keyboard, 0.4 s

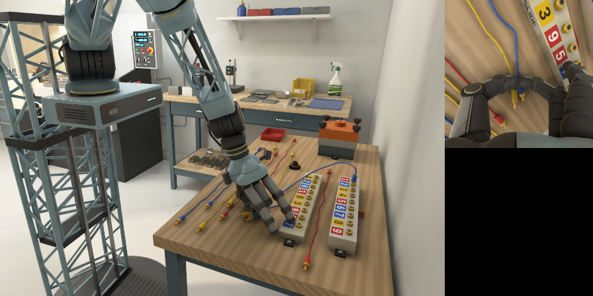R 103 460 725, 33 94 -9, 48 -25 -84, 0, tips 0 -11 158, 30 95 176, 0 8 161, -30 98 175. Base. Camera 1350, 0 35 94, 100 0 0

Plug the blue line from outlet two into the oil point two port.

> r17 thumb 0 -3 2 middle 0 5 4 ring 0 -3 1
